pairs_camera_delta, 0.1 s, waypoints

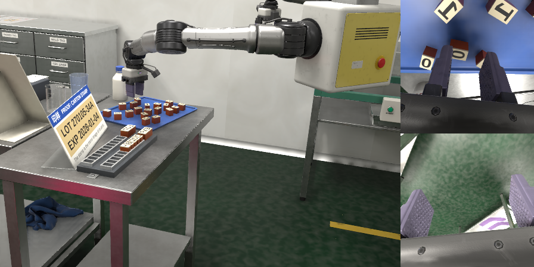R 304 -459 2068, -5 94 35, 86 -14 50, 94. L -262 -164 1841, -5 94 34, -63 24 -74, 35. Base. Camera 572, 5 -94 -35

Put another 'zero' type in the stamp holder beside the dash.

R: position x=+0 y=+1 z=-1 rotation rx=-0.1 ry=+0.0 rz=+0.0 | L: position x=-2 y=+11 z=+18 rotation rx=+0.1 ry=+2.2 rz=+1.3 | base forward=+0 left=+0 turn_left=+0.0
